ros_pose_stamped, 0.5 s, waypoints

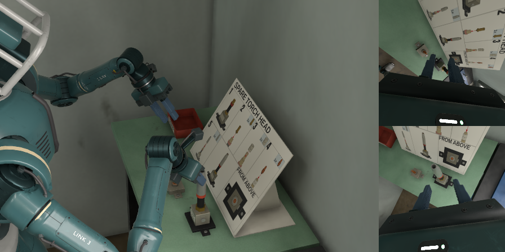R 496 -59 223, 46 39 -80, 63 -78 -2, 52. L 500 217 230, 49 -24 -84, 63 -56 54, 30. Base. Camera 147 -1245 1239, 22 79 -57, 97 -26 2
right_pose: {position: {x: 0.4956, y: -0.0594, z: 0.2231}, orientation: {x: -0.895, y: -0.313, z: -0.297, w: 0.114}}
right_gripper: {position: 0.0518}
left_pose: {position: {x: 0.5004, y: 0.2166, z: 0.2300}, orientation: {x: 0.864, y: 0.413, z: 0.177, w: 0.226}}
left_gripper: {position: 0.0303}
base: {forward: 0.0000, left: 0.0000, turn_left: 0.000}

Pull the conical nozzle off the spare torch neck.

right_pose: {position: {x: 0.5142, y: -0.0275, z: 0.1906}, orientation: {x: -0.915, y: -0.293, z: -0.265, w: 0.084}}
left_pose: {position: {x: 0.5219, y: 0.2231, z: 0.2012}, orientation: {x: 0.892, y: 0.374, z: 0.209, w: 0.146}}
base: {forward: -0.0002, left: 0.0002, turn_left: 0.000}
